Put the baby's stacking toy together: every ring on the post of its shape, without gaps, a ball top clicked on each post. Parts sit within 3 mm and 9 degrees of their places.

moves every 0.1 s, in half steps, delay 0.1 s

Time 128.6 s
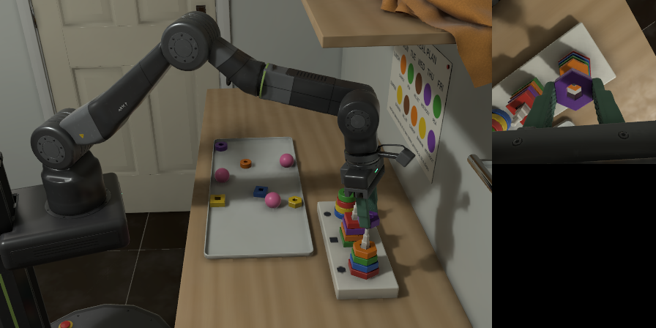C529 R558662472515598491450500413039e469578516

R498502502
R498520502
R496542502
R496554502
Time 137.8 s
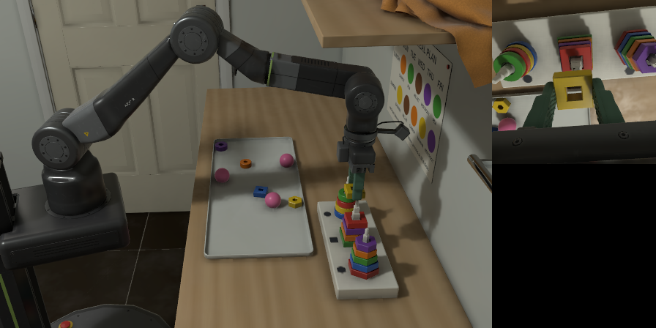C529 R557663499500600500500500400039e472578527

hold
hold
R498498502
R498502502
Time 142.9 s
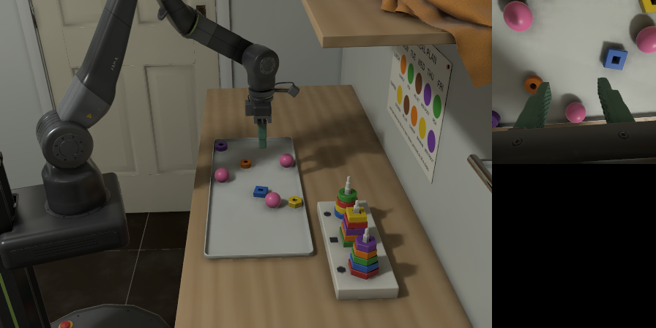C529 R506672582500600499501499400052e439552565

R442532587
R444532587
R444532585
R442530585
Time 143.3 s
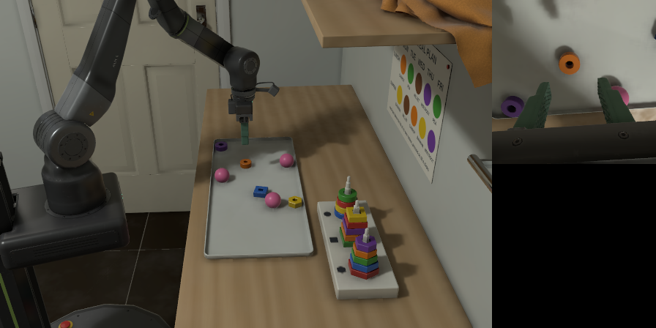C529 R494679602500600499501499400052e435553575

R442530587502498500500
R444530585
R449528580
R454522568
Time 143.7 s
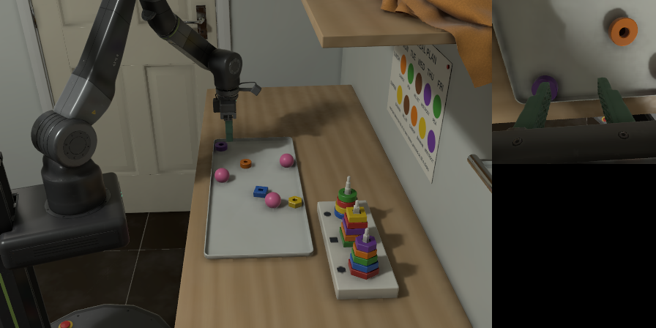C529 R482686620500600500502500400052e431557587

R466514549
R477508530
R489502515
hold
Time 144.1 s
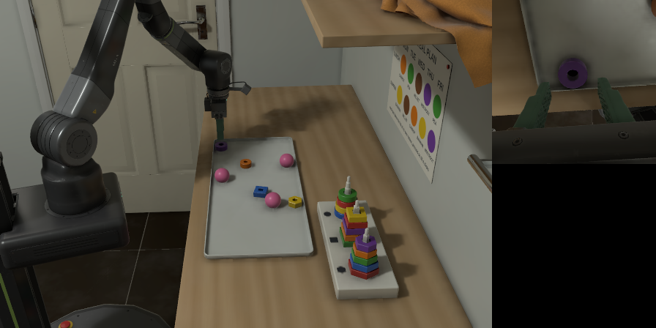C529 R475689630500600500502500400052e428560594

hold
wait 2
R500498496
R501498494
R501498494
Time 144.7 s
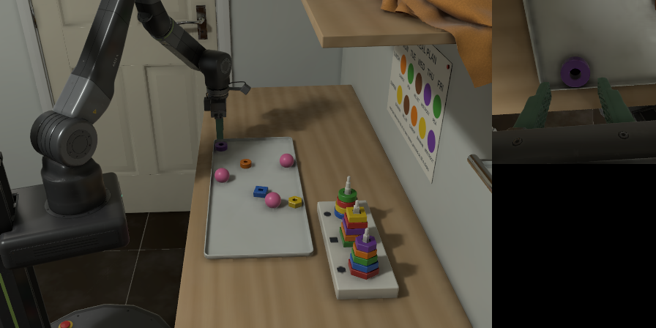C529 R475689631500600500502500400052e428560594

hold
hold
R498524498
R498548498
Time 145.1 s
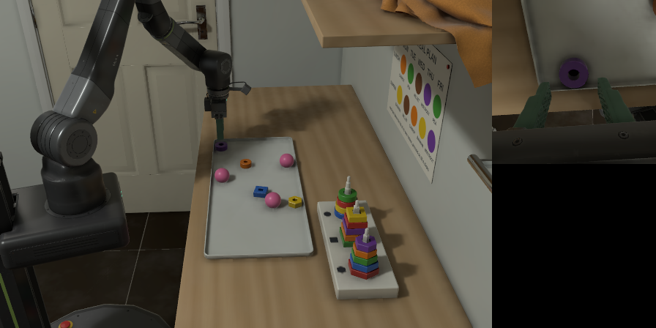C529 R476689630500600500502500400052e428560594

R500552498
R500538498
R498524498
R498514498
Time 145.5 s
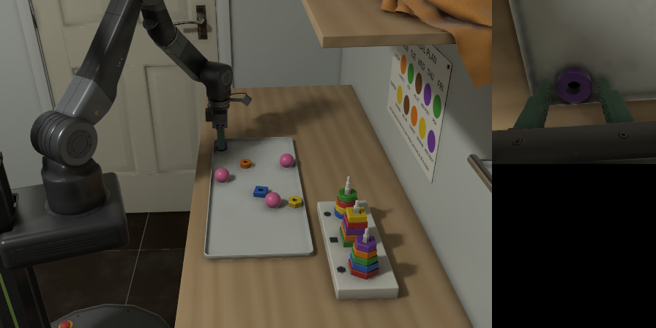C529 R476699630500600500502500400052e431565599

R498506498
hold
hold
R498498498500500498474
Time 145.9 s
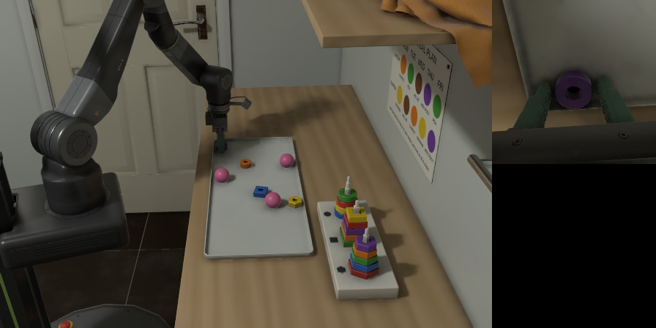C529 R476701630500600500502500400052e432566600

hold
R498498498500500500500
R500498498
hold
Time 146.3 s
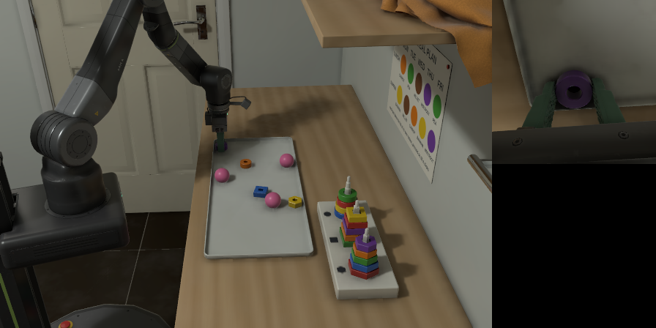C529 R476701630500600500502500400039e432566600

hold
hold
R503478490
R512458481
R532448455
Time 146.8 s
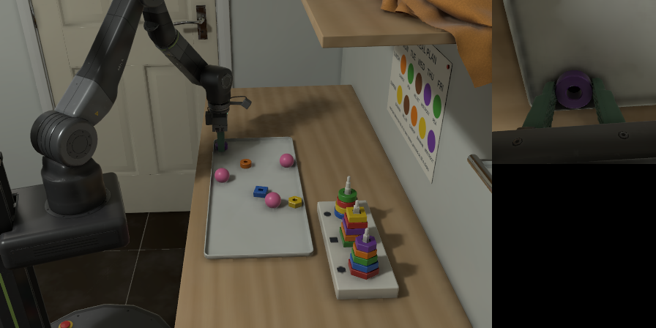C529 R476700630500600500502500400039e432565599

R552450430
R564454417500502500500
R566458413
R566462413498502500500
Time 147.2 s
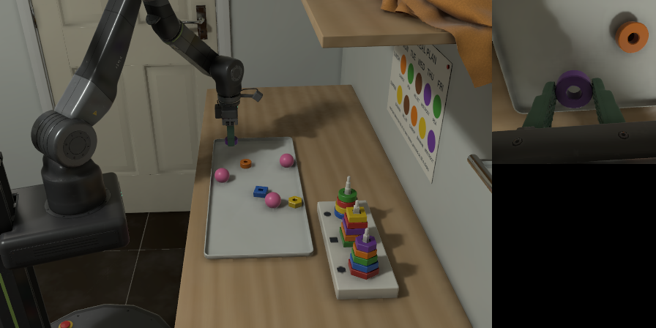C529 R486689617500600501501501400039e434559588

R566464413
R566464413500502500500
R566466413500504498500
R566468413
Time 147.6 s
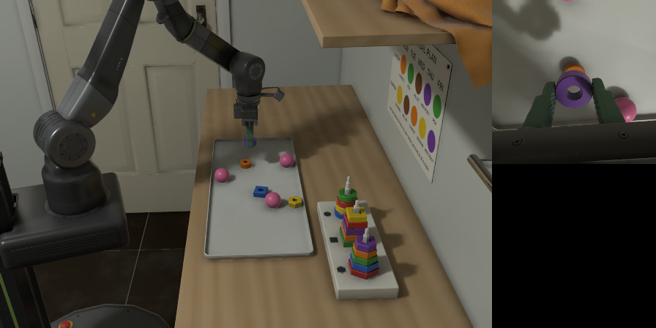C529 R500682599499600500500500400039e440557576

R566468413498502500500
R566468413
R566470413500502500500
R566472413500504500500
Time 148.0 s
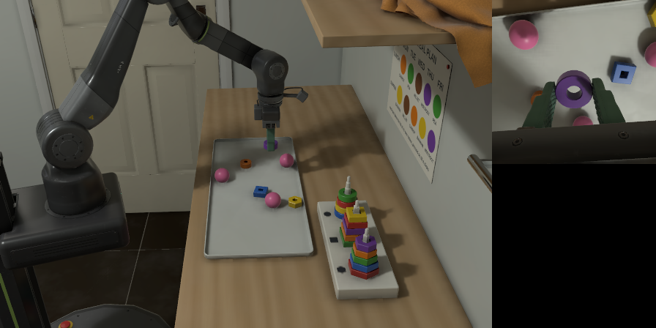C529 R515675580500600500498500400039e445557566

R566472411
R568472412
R568474414500502498500
R568476414500504498500
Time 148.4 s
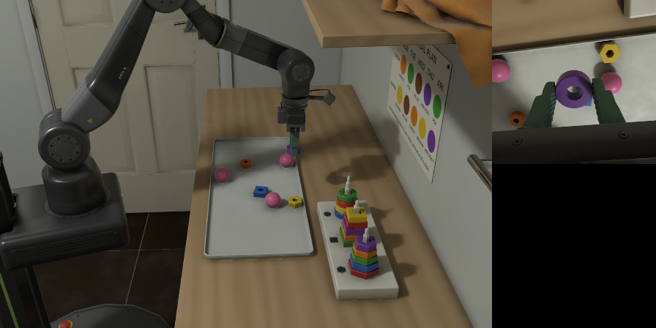C529 R530669561499600500496500400039e453559557

R566476411
R566478411498502500500
R566482413498502500500
R563488421
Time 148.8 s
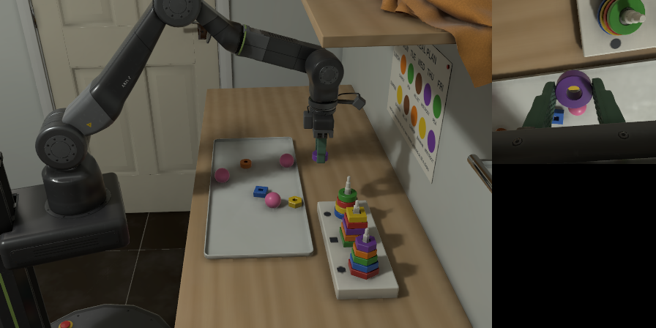C529 R545664542500600500494500400039e461565548

R555492429500502498500
R539496447
R523498468
R509498487
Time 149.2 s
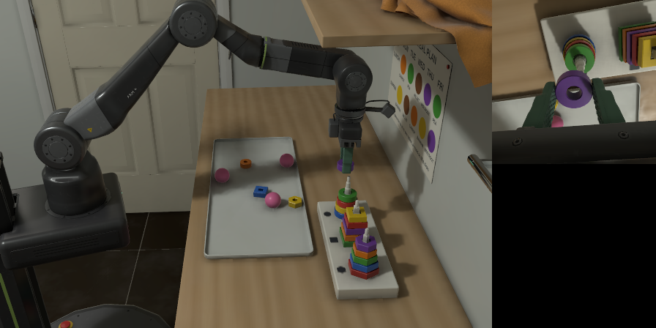C529 R557663527500600501493501400039e469574541

R502498496
hold
hold
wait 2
R498498504
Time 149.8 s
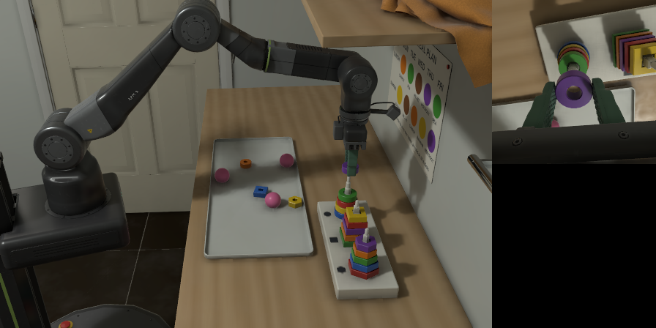C529 R558663525500600500493500400039e471576540

R496498504
R496498504
hold
hold
hold
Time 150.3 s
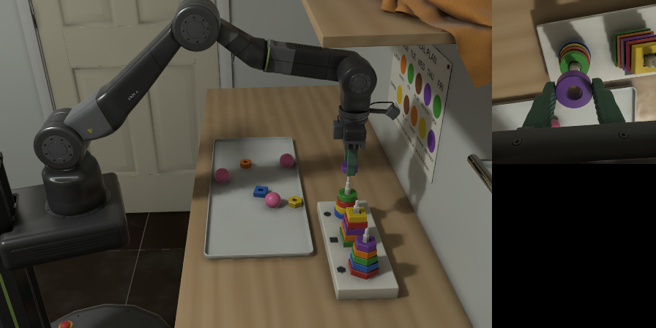C529 R558663525500600500493500400039e470575540

R498520500
R498544502
R498558502
R498554502
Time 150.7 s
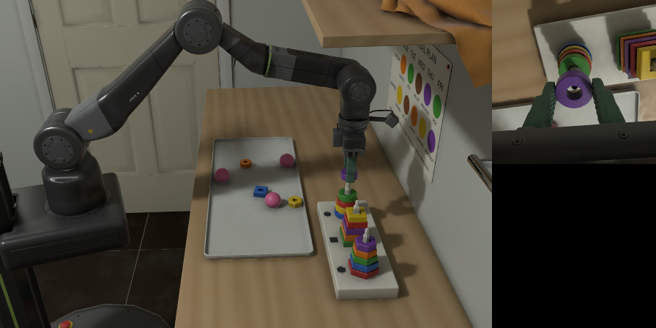C529 R558669526500600500493500400039e472577540

R496542500
R496526500
R498514502
R498508502
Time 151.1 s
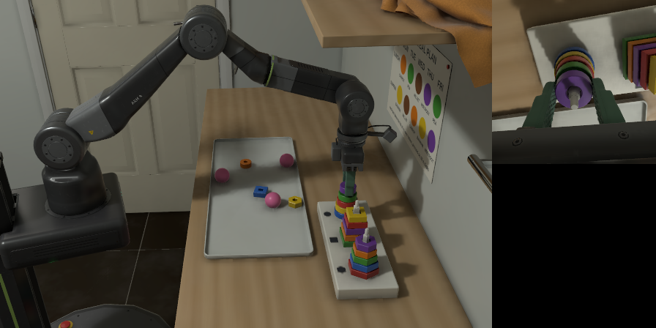C529 R558678525500600500493500400039e474580540

R498504502
hold
hold
R498500502500502500515
hold
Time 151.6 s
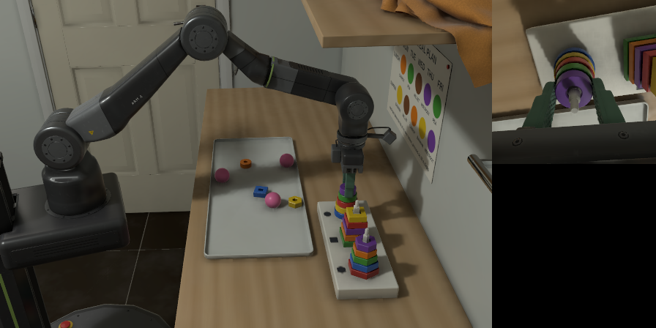C529 R558678525500600500493500400039e474581540

hold
hold
hold
R498496500
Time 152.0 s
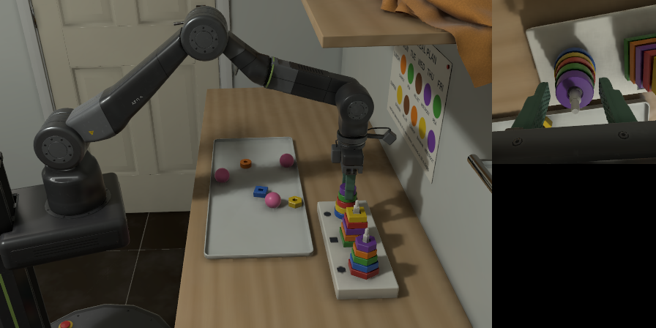C529 R558679526500600500492500400054e475581540

hold
hold
hold
R496476502
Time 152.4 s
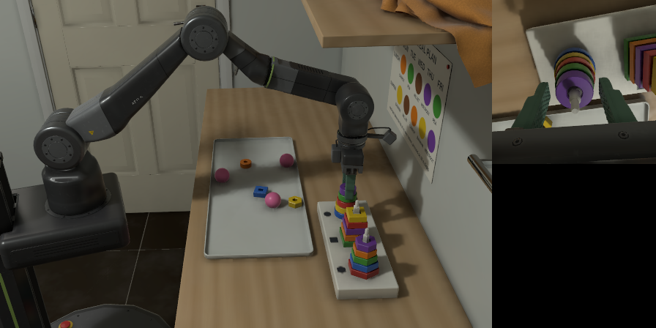C529 R558678525500600500492500400054e475581540

R489458507
R464454525
R436468543500504500500
R419488553500506500500
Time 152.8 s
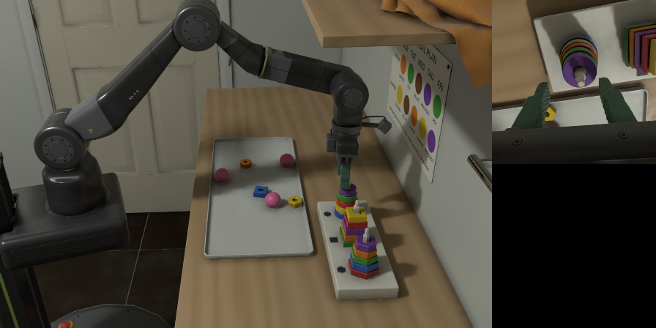C529 R555672528500600500492500400054e471576541

R415510557500506500492
R415524557500506502500
R417530555500508502500
R419534555500508500500
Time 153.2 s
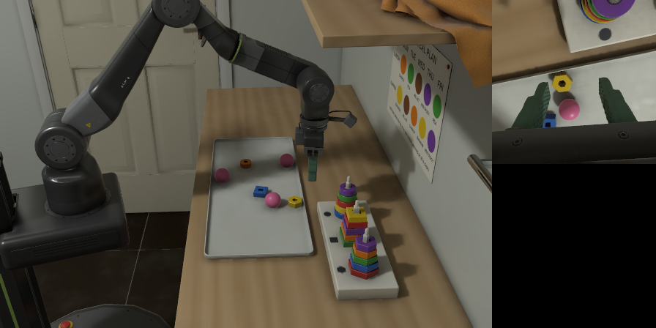C529 R535674541500600500487500401054e460564547

R419536555500508500500
R419536553500508500500
R421538551500508500500
R426536548500506500500
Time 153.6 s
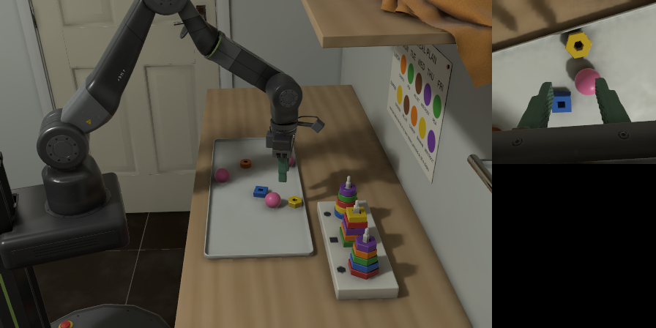C529 R520681551500600500481500402046e453559553

R436532543502504500500
R453524530502504500500
R468514519
R483506509
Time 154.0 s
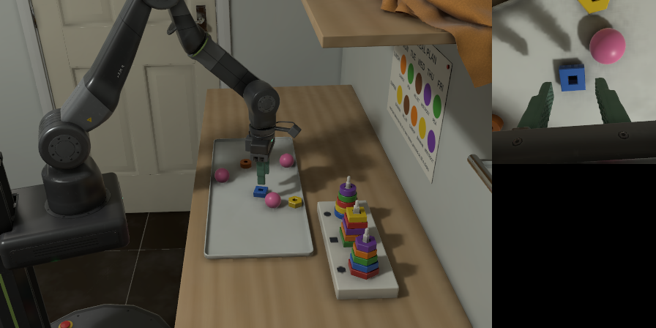C529 R507688560500600500477500403046e449557559

hold
hold
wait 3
R500498498
hold
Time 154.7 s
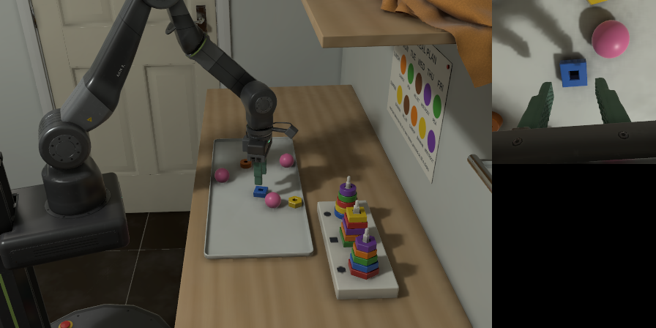C529 R505689561500600500477500403046e449557559

hold
hold
R498526500500502500500
R500550502
R500552502
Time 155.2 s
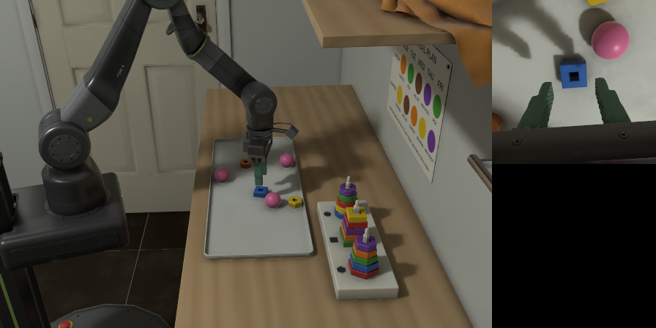C529 R505691561500600500477500403046e450558560

R498536500
R496524498
R498516498
hold
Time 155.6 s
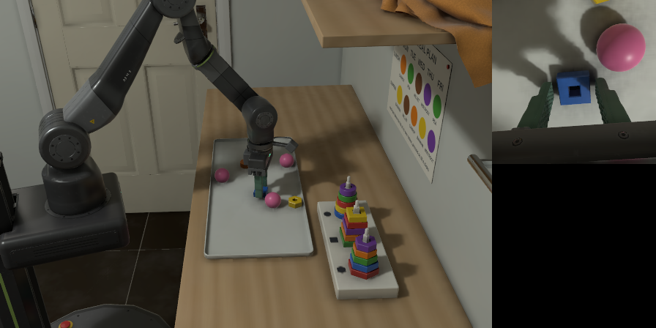C529 R505700561500600500476500403046e456563562

hold
R498498500500500500474
hold
hold
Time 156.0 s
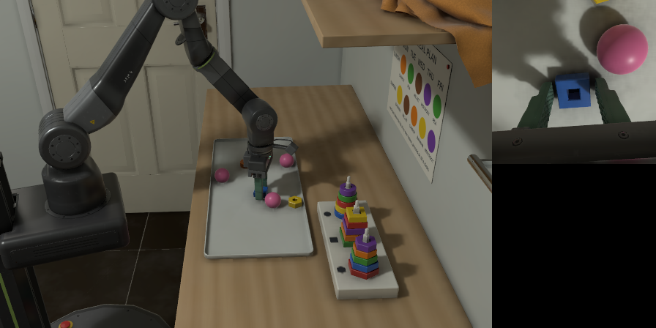C529 R505701561500600500476500403046e456564562

hold
hold
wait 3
R498476500
R500452498
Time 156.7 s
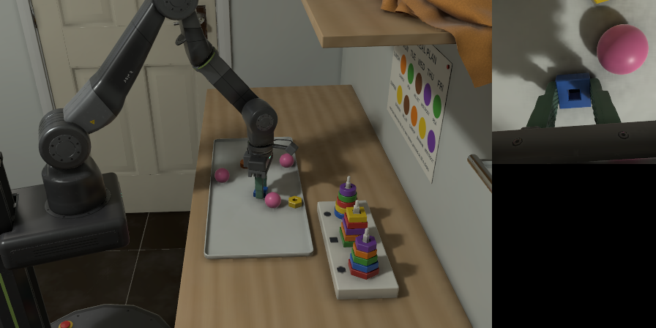C529 R505701561500600500476500403034e456564562

R511432485
R527426466500498500500
R543432448500496500500
R554444434500494500500
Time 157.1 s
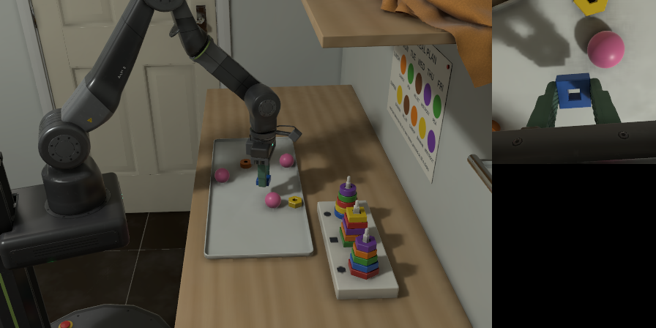C529 R508689558500600500477500403034e450558557

R561454427500492500500
R561458425498492500500
R561460427498492500500
R561460427500490500500
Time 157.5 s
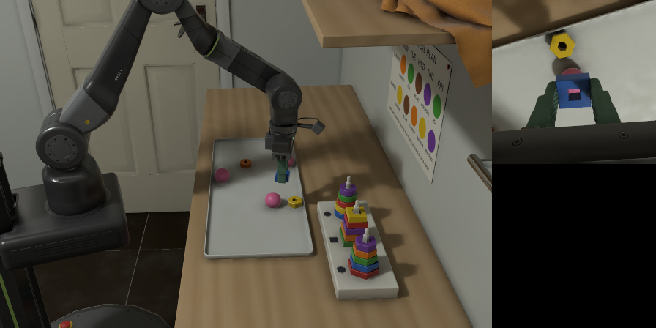C529 R521678543500600500482500402034e452558548

R561462425500490500500
R563464425498492498500
R563466425498492498500
R563470425500490500500
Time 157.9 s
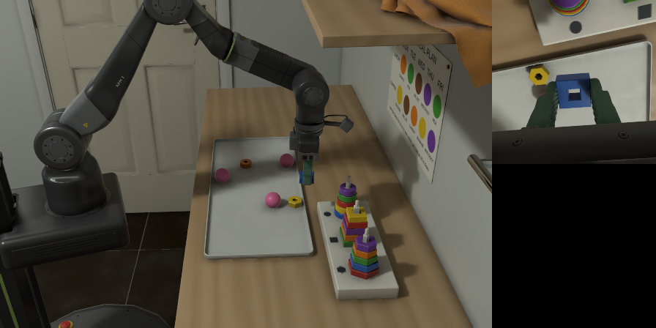C529 R535670527500600500489500401034e458562540

R563472423500490500500
R563474423500492500500
R558480429500492498500
R552486438498492498500
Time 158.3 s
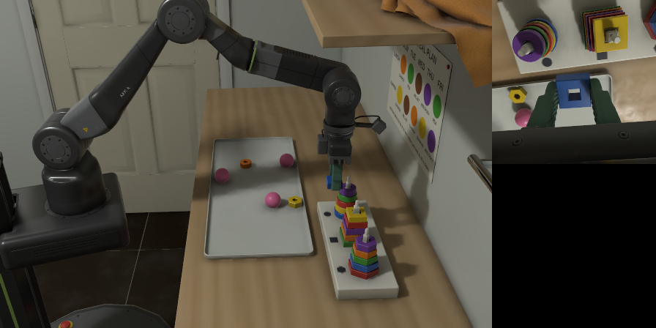C529 R549664510499600501496501400034e466570532

R538494455
R525498472500498500500
R509500489500498500500
hold
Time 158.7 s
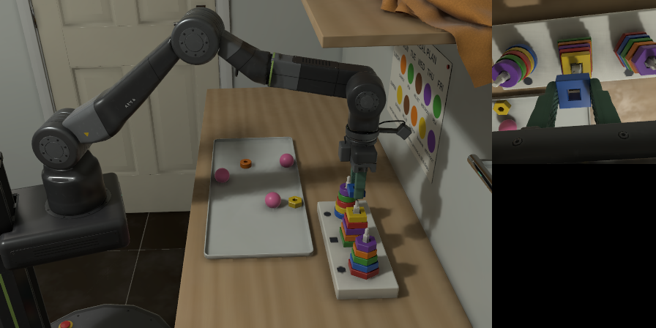C529 R558663499500600500500500400034e473579527

hold
hold
R498498500
hold
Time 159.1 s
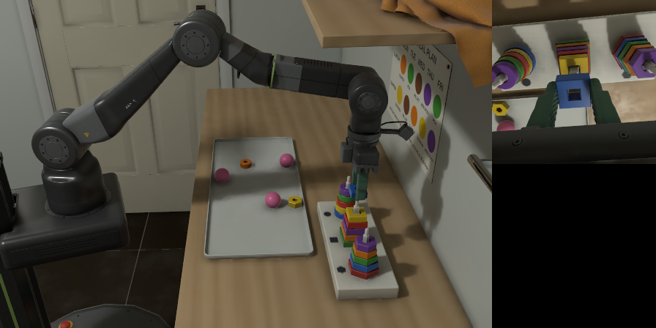C529 R558663499500600500500500400034e473580527

R498506502
R500522502
R500536502
R498542500
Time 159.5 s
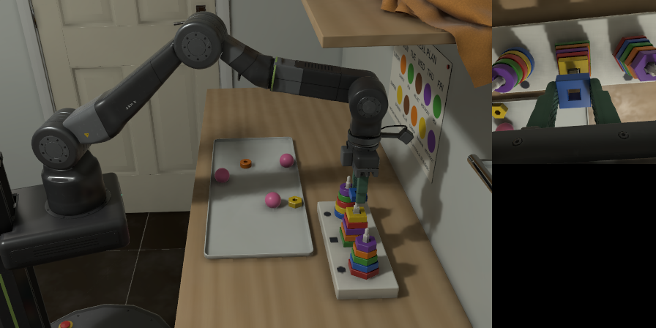C529 R558666499500600500500500400034e474581527

R496536500
R498522502
R498514502
R498510502
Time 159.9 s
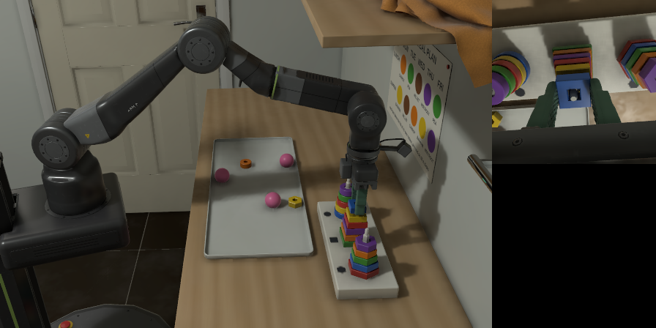C529 R558673499500600500500500400034e475583526

R498506500
hold
hold
R498498502500500500516
hold
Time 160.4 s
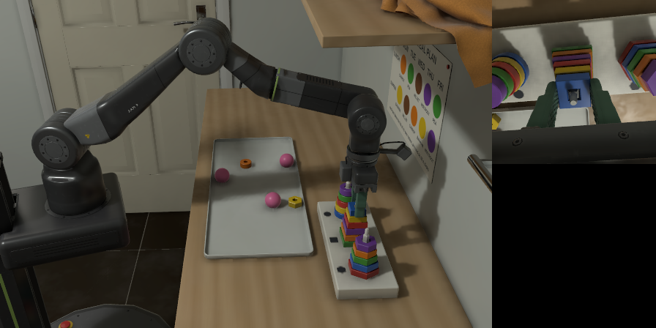C529 R558674499500600500500500400034e476584526

hold
hold
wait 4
R496498502
hold
